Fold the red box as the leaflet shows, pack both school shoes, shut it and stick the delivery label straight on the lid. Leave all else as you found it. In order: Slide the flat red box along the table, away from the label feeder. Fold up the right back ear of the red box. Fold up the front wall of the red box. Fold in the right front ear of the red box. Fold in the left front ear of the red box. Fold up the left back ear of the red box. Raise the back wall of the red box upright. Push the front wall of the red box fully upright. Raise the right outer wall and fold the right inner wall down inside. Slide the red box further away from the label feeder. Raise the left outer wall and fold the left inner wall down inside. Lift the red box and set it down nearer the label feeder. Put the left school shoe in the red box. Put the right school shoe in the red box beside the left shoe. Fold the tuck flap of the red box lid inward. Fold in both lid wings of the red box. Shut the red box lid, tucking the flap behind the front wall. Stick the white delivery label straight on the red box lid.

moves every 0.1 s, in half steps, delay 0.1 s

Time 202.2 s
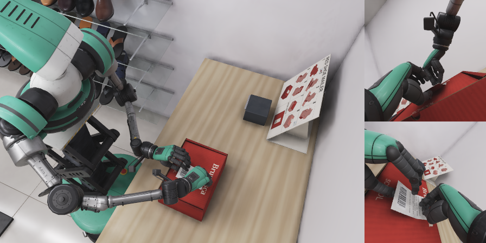C553 R521766379531593518564466569000t512542619i523551626m504549625r488551622l472553609e409726343 L504763389582544463460590518027t515477624i522435625m505435625r488435622l472433609e432770494

Rt498499501 Lt499499501
Ri499500500 Lt499498501
Lt499497501
Rt500506499i500498500m500499500 Lt499497500i499499501m499500500
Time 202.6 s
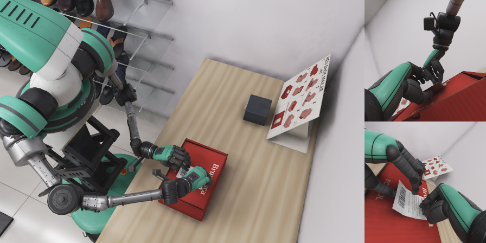C553 R521766379531593518564466569000t512541620i522548625m504549625r488551622l472553609e409726343 L504763389582544463460590518026t515476625i522435625m505435626r488434622l472433609e432770494

Rt503519493i499490495m501495497 Lt499497500
Rt505530485i498483491m501492495 L504502501t499497499
Rt505529485i497483491m501491495
Rt505527486
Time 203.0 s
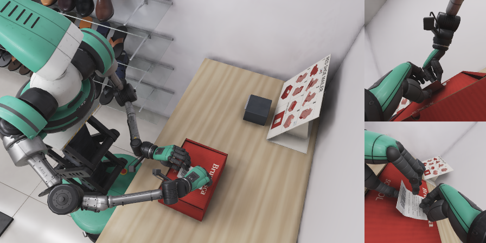C553 R521766380530593518564466569000t512548619i521547624m503551625r488551622l472553609e409726343 L504763389582544463460590518023t515472624i521434626m504435626r488434622l472433609e432770494

hold
Rt507526486
hold
Rt506519490i499488494m502491496 L498500501t498500500
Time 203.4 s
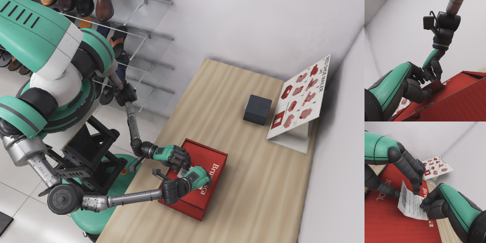C553 R520766380530593518564466569000t512549620i520547624m503552625r488551622l472553609e409726343 L505763389582544463460590518022t516472624i521434626m504435626r488434622l472433609e433770494

Rt504511494i500492497m501493497 L491498503
Rt503503498i501497499m501496498 L485498505
Rt501495501i501501501m500498500 L479496507
Rt501495501i500502501 L476496510
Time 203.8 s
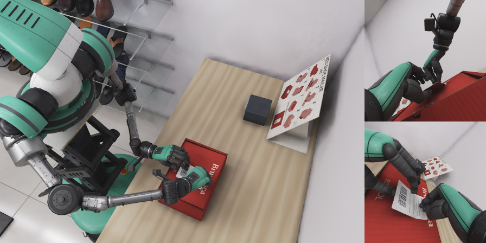C553 R521766380530593518564466569000t512548620i522547625m503552625r488551622l472553609e409726343 L503763390582544463460590518024t515473625i521434626m504435626r488434622l472433609e432770495

R497506499i500502501 L475496513t500499500
L474500523501508502500
R500508500 L465502541501520504500t501500501
L457508567504538505500t501500500
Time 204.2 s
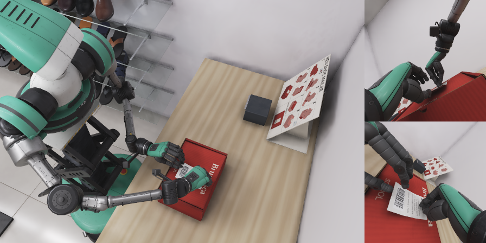C553 R521766380531593518564466569000t512545621i523550625m503552626r488551622l472553609e409726342 L497762393580544461460590520022t514472624i521434626m504435626r488434622l472433609e429770499

L447516589505552509500
L454540583505550509500e518432650
L468578551504530505500e506456582
L491590516
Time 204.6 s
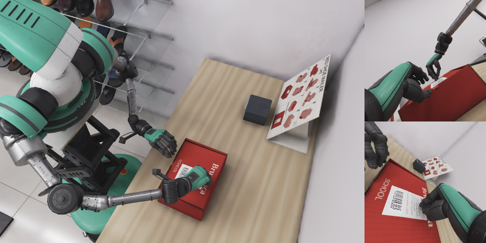C553 R521766380531593518564466569000t512545621i523550626m503551626r488551622l472553609e409726343 L487768408563550440464587535022t515472624i521434626m504435626r488434622l472433609e431761527

L503570497
L512534492
Rm501498499 L516512492
L515500493
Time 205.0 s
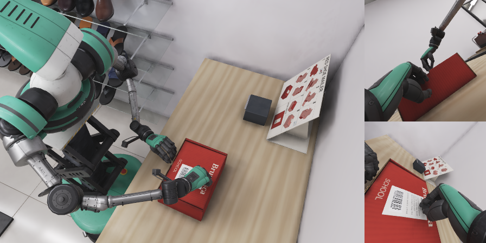C553 R521766380531593518564466569000t512545621i523550626m503551626r488551622l472553609e409726343 L488780408562550439465587535022t515472624i521434626m504435626r488434621l472433609e431761528

hold
Lr499497501
hold
Lm501499500r499496502
R498510501 Lr499495502
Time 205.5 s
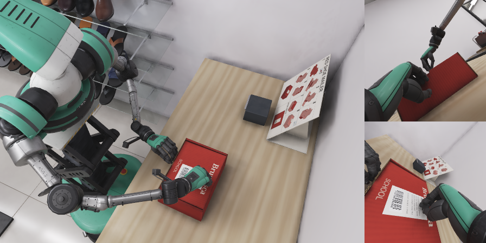C553 R521766380531593518564466569000t512545621i523550626m503552626r488551622l472553609e409726343 L489780408562550439465587535022t515472624i521434626m504435625r488437620l472433609e432761527

R491510505
R480510509 Lr499494502
R473510513
R471512514 Lm499500500r499493502
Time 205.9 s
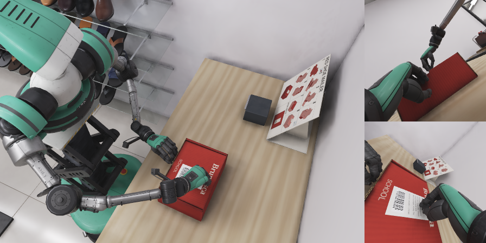C553 R519766380531593518564466569000t512545621i523550626m503551625r488551622l472553609e408727341 L489780408562550439465587535022t515472624i521434626m505434625r487437621l472433609e432761527

R469512515 Lr500493502
R467514515
R465514516t502511496i499493497m501494497 Lr500492502
R465514516t504523489i498485493m501491495
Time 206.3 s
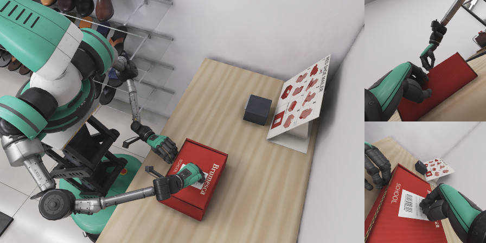C553 R513767383531593518564466569000t512545621i523550626m503552626r488551622l472553609e403727338 L489780408562550439465587535022t515472624i521434626m504435625r488436621l472433609e432761527

R467516515t506529484i497482490m501489494
R471516514t507527485 Lr499492502
R473514513i502484492
R476516510m504488494 Lr499491502
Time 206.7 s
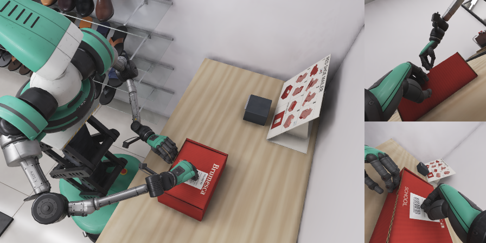C553 R508767386531593518564465569000t510549620i519546624m501553626r488551622l472553609e398728335 L489780408562550439465587535022t515472624i521434626m504435625r488435621l472433609e432761527

R485514507
Rt508525486i499484491
R496514501t506519490i500488494m502489495
Rt505511494i500493497m501491496
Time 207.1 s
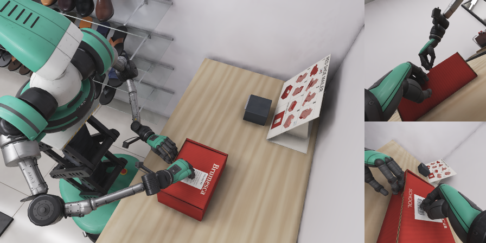C553 R505767387531593518564465569000t511550620i520546624m503553626r488551622l472553609e396728334 L489780408562550439465587535022t515472624i521434626m504435625r487435621l472433609e431761527

Rt504503498i502498500m500494498 Lr500492502
Rt504495501i504502501m500496499
R496514501t502494501i502503501
R489512504
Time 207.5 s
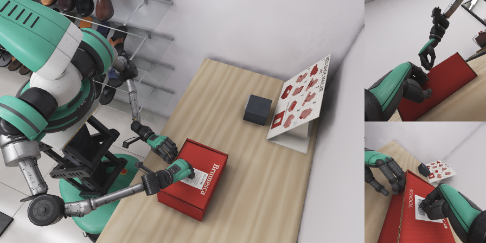C553 R504767388531593518564465569000t511548620i522547625m503553626r488551622l472553609e396728334 L489780408562550439465587535022t515471624i521434626m504435625r488433622l472433609e431761527

R481512506
R477514508 Lr499493502
R480514509
R482514508
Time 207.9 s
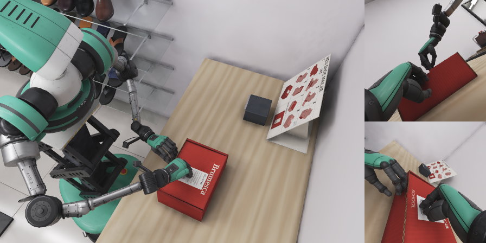C553 R502767388531593518564465569000t511545620i522546624m503553626r488551622l472553609e394727333 L489780408562550439465587535022t515471624i521434626m504435625r488433622l472433609e431761527

R485512505
R491512503t501498501i502505502 Lr499494502
hold
Rm501496499
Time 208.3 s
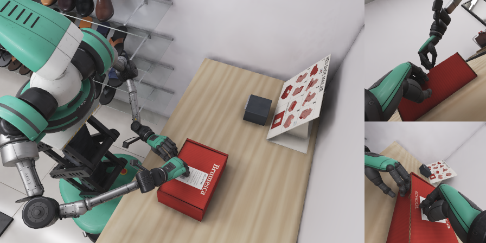C553 R500767389531593518564465569000t511545620i522546624m503553626r488551622l472553609e393727332 L489780408562550439465587535022t515471624i521434626m504435625r487433622l472433609e431761527

Lr500494501
R498506501t501499501i499500500m501497499 L504496499501500502500t500503500i500498500m500498500r500491501l501497500
R497470497t501493502i500504501m500503500r499506500l499506501 L491474505504498507500t500508500i500492500m500492500r500485500l501491500
R495434491501500502500t501483503i500515502m500514500r499514501l498514501 L483450512510496511500t500509500i500492500m500492500r500483500l500491500
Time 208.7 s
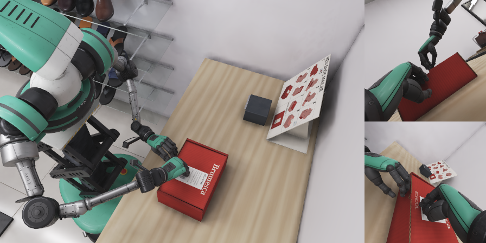C553 R500767390531593518564466569000t512544621i524551626m503552626r488551622l472553609e393727332 L489780408562550439464587535023t515472624i521434626m504434625r488433622l472432609e431761527

R492424475502504499500t501477502i500522501m500518500r500518500l500520500 L492430509516494518500r500487499e512484517
R485448461504506499500t501481501i500517499m501513499r500518499l501514499 L511426501522494522500r500500499e547480501
R481466449504508499500i499513498m501510500l501508499 L522424495523494526500r500507500e571478487
R477472430508512497500t501496500i498507498l501505499 L533430504523492526500r500508500e578472482
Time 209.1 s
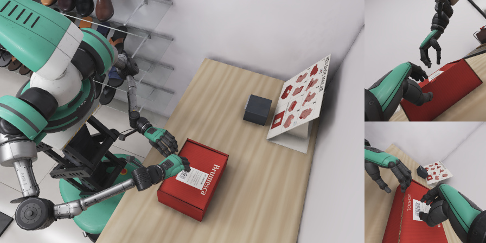C553 R498755385531593518565465567031t513523624i523568627m504568626r487569622l472571610e390723329 L488768409558562447454578541039t515481624i521426626m504426625r487417622l472423609e434759529

R466472404511520496500m500504500 L549430522523486526500e579464484
R457474384515528493500t501500501i499500499 L568432541521484525500
R453480377516530492500l500501500 L580442558518482522500
R456486386515528495500 L585454565513482519500
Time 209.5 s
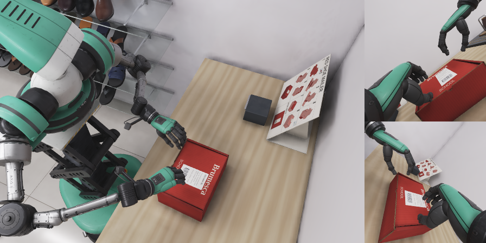C553 R492750367537591520572459555041t514519624i521575625m504574626r487575621l473576609e376720324 L497754414549579463437562547040t515481624i521426626m504426625r487425622l472423609e449752527

R463488401513524496500e432478491 L582464563509482516500
R475490432509518497500 L561474545506486513500
R489494466 L531488523
R497500492
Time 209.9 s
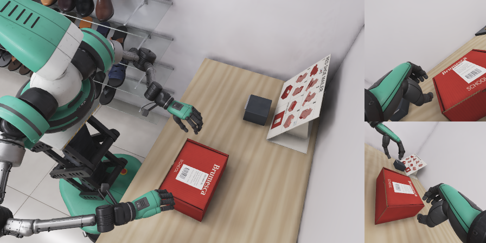C553 R484747347544587522578451538040t515519624i521574625m504574625r487575621l472577609e361716322 L513746426544586474426551543040t515481624i521426626m504426625r487425622l472423609e456744529

hold
hold
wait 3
R501500502 L497498499
hold
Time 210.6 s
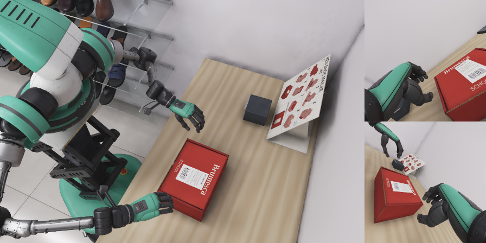C553 R484747346544587522579451537040t515519624i521574625m504574625r487575621l472577609e361716322 L514746427543587475425550543040t515481624i521426626m504426625r487425622l472423609e456743529

hold
hold
hold
hold
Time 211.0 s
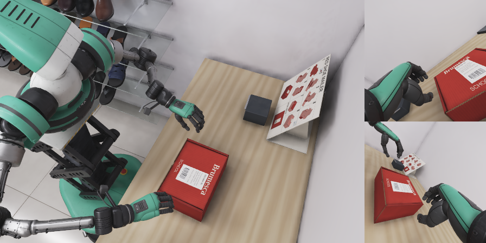C553 R484747346544587522579451537040t515519624i521574625m504574625r487575621l472577609e361716322 L513746426543587475425550543040t515481624i521426626m504426625r487425622l472423609e456743529

hold
hold
hold
hold
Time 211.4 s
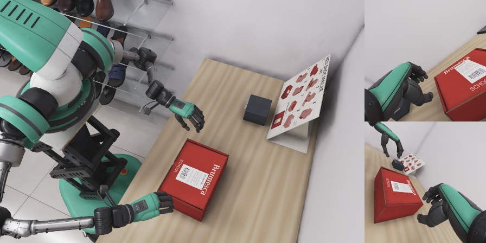C553 R484747346544587522579451537040t515519624i521574625m504574625r487575621l472577609e361716322 L513746426543587475425550543040t515481624i521426626m504426625r487425622l472423609e456743529

done
